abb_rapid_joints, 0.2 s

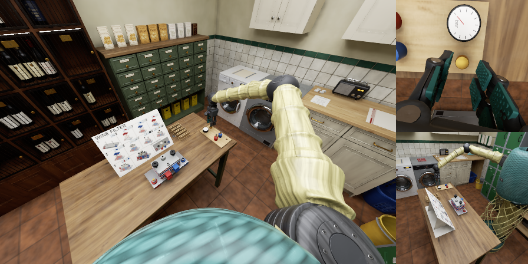R joints 100 43 45 69 113 58 -78, 877 -466 81, 0 0 -100, 100 9 0, 38. Torso joints 820. Base. Camera 126 -32 812, 66 -27 -70, -38 -92 0
MoveAbsJ [100.0,42.6,45.4,69.2,112.8,58.5,-77.9], vmax, fine, tool0;
g_MoveTo 38.1;
Set_torso [820.5];
Set_base [0.0,0.0,0.0];

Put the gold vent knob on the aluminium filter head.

MoveAbsJ [98.5,42.2,45.5,68.2,112.9,57.6,-78.2], vmax, fine, tool0;
